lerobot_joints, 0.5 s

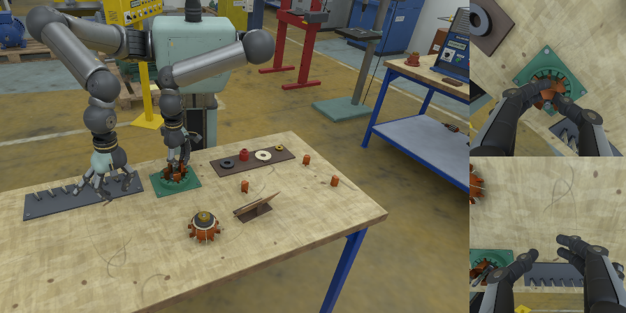R joints 120 34 -130 91 -67 23 -149, 584 -271 157, 0 -1 -100, 37 -93 1, 30, tips 0 -24 145, 23 22 146, 0 23 146, -23 102 130. L joints 107 -6 -108 101 -69 16 -15, 387 -87 104, -5 5 -100, 85 -52 -7, 11, tips 0 15 144, 23 -4 146, 0 -14 146, -23 -78 145. Torso joints 748. Base. Camera 1311 -75 771, -80 17 -57, 17 98 5
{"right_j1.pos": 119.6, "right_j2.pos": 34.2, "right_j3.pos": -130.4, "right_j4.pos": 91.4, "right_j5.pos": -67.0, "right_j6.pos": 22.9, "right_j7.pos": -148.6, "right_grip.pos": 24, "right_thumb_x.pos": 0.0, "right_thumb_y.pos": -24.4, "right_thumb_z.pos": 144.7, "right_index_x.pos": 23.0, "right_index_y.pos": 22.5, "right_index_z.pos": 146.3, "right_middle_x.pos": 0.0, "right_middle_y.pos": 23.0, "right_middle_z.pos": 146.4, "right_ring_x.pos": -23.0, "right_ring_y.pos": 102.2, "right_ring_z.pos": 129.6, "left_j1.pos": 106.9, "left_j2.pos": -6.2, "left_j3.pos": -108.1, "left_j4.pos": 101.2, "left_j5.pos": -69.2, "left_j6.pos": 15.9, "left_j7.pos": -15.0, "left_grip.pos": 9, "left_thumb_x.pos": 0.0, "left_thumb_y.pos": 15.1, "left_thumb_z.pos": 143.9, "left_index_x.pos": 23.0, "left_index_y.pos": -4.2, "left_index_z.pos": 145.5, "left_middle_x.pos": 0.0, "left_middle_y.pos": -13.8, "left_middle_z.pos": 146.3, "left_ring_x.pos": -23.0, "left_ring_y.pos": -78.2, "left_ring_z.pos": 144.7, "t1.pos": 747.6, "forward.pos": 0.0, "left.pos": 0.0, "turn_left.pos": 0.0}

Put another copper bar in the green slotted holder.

{"right_j1.pos": 119.6, "right_j2.pos": 34.2, "right_j3.pos": -130.4, "right_j4.pos": 91.4, "right_j5.pos": -67.0, "right_j6.pos": 22.9, "right_j7.pos": -148.6, "right_grip.pos": 23, "right_thumb_x.pos": 0.0, "right_thumb_y.pos": -24.6, "right_thumb_z.pos": 144.6, "right_index_x.pos": 23.0, "right_index_y.pos": 22.4, "right_index_z.pos": 146.3, "right_middle_x.pos": 0.0, "right_middle_y.pos": 23.3, "right_middle_z.pos": 146.2, "right_ring_x.pos": -23.0, "right_ring_y.pos": 102.4, "right_ring_z.pos": 129.4, "left_j1.pos": 104.9, "left_j2.pos": -6.8, "left_j3.pos": -109.9, "left_j4.pos": 100.4, "left_j5.pos": -68.2, "left_j6.pos": 13.8, "left_j7.pos": -15.3, "left_grip.pos": 0, "left_thumb_x.pos": 0.0, "left_thumb_y.pos": 0.7, "left_thumb_z.pos": 137.3, "left_index_x.pos": 23.0, "left_index_y.pos": -0.9, "left_index_z.pos": 144.3, "left_middle_x.pos": 0.0, "left_middle_y.pos": 5.1, "left_middle_z.pos": 137.4, "left_ring_x.pos": -23.0, "left_ring_y.pos": -77.8, "left_ring_z.pos": 144.9, "t1.pos": 747.7, "forward.pos": 0.1, "left.pos": 0.0, "turn_left.pos": 0.0}
